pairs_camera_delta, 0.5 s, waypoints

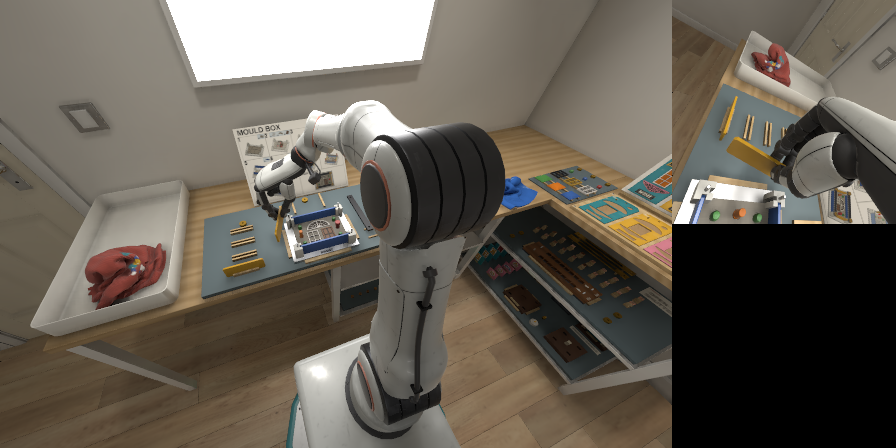R -179 -36 735, -5 67 74, -100 -3 -5, 0, tips 21 55 176, 34 76 178, 9 77 178, -15 60 80, -31 59 73. Base. Camera 669, 0 -68 -74

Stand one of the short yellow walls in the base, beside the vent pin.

position x=+27 y=+8 z=+31 rotation rx=-0.7 ry=-12.6 rz=-13.3 grip=-1 thumb thumb_x=+2 thumb_y=+25 thumb_z=-10 index index_x=-3 index_y=-13 index_z=-5 middle middle_x=-1 middle_y=-11 middle_z=-5 ring ring_x=+0 ring_y=+0 ring_z=+0 little little_x=+1 little_y=+0 little_z=+0 | base forward=+0 left=+0 turn_left=+0.0
